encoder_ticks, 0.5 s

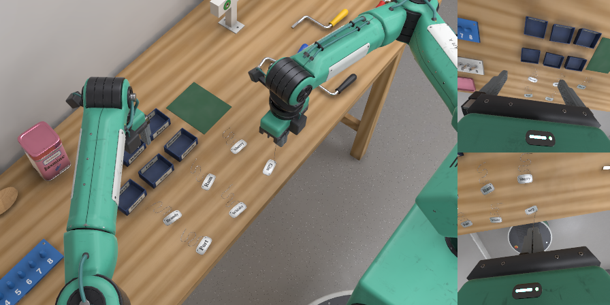R joints 81 39 -77 122 87 -100 81, 471 -130 958, 1 -1 -100, 0 -100 1, 0. L joints 91 27 -82 79 -91 98 -128, 680 135 1002, 0 0 -100, 0 -100 0, 110. Torso joints 593. Camera 116 483 2043, 33 -40 -85, -78 -63 0
2972,2491,1167,3430,3035,912,2973,0,3078,2353,1119,2950,1009,3169,597,110,593

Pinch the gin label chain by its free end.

3137,2468,1150,3366,3187,895,2960,3,3077,2380,1120,2960,1010,3170,579,110,592
